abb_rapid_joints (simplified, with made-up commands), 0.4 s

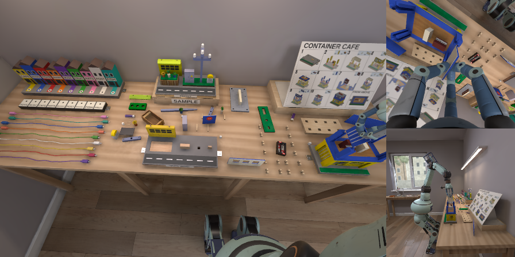R joints 45 12 103 13 52 -141, 346 -322 999, 12 -4 -99, 2 100 -3, 1, tips 0 -11 147, 6 4 146, -6 4 146. Torso joints 214. Base. Camera 45 213 1448, 54 2 -84, 4 -100 0
MoveAbsJ [45.0,11.7,102.9,13.1,52.5,-140.5], v10, fine, tool0;
g_MoveTo 0.9;
Set_thumb [0.0,-10.8,146.6];
Set_index [5.8,4.2,146.0];
Set_middle [-5.8,4.5,146.0];
Set_torso [214.1];
Set_base [0.0,0.0,0.0];

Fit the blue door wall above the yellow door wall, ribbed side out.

MoveAbsJ [44.8,12.3,103.5,13.3,51.4,-140.7], v30, fine, tool0;
g_MoveTo 0.0;
Set_thumb [0.0,-1.0,141.6];
Set_index [-5.1,-2.8,139.0];
Set_middle [4.6,-3.0,138.5];
Set_base [0.0,-0.2,0.0];
